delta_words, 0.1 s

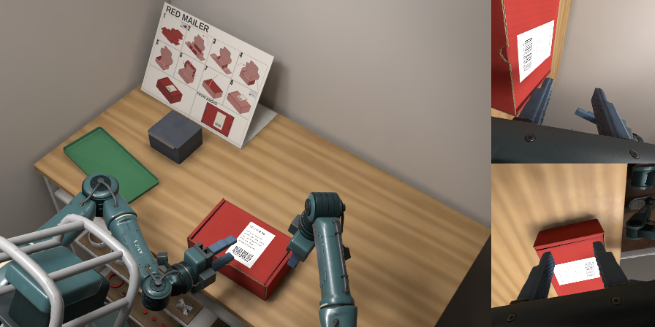R 140 1172 721, -14 99 9, -56 -1 -83, 50. L -22 1201 748, 74 19 65, 11 -98 16, 50. Base. Camera 2141, 1 76 64, 100 -1 0

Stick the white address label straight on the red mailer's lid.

done
